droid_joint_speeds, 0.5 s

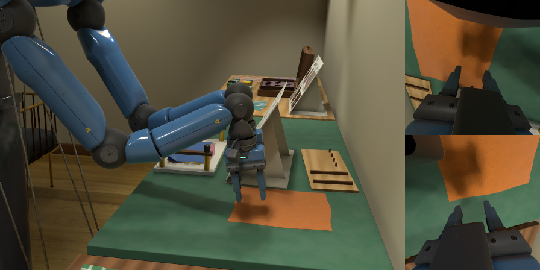R joints -16 30 85 -3 -104 -75, 617 -76 878, 17 0 -98, 98 0 17, 50. L joints -18 29 87 -3 -106 -73, 606 59 884, 19 0 -98, -98 0 -19, 50. Torso joints 635. Base. Camera 684 -1232 1338, -16 95 -26, 99 17 2

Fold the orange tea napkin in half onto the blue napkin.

[0.06, 0.55, -1.20, 0.08, 0.37, -0.03, 0.47, 0.08, 0.50, -1.05, 0.09, 0.29, -0.05, 0.47, 0.000, 0.000, 0.000, 0.000]
